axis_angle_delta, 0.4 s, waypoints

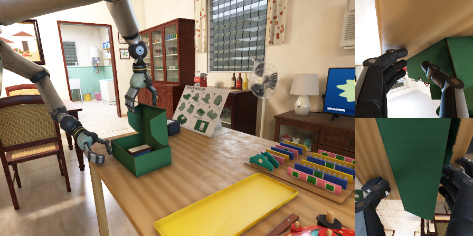R 591 18 247, 8 14 -99, -100 -3 -8, 94, tips 0 -57 145, 23 55 147, 0 55 147, -23 56 147. L 417 83 36, 44 -70 -56, 90 36 26, 27, tips 0 24 145, 23 -20 146, 0 -21 147, -23 -22 147. Base. Camera 214 -800 411, 54 80 -25, 82 -57 -4

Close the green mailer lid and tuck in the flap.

right position: -1.9 0.2 -2.4; rotation: 0.24 -0.20 -0.95 0.5; gripper: 9.5; thumb: 0.0 0.0 0.0; index: 0.0 0.0 0.0; middle: 0.0 0.0 0.0; ring: 0.0 0.0 0.0
left position: 1.2 0.2 -0.2; rotation: 0.39 -0.91 0.12 0.2; gripper: 1.2; thumb: 0.0 -1.0 -0.2; index: 0.0 0.7 -0.1; middle: 0.0 0.8 -0.1; ring: 0.0 0.7 -0.1
base: 0.0 0.0 0.0
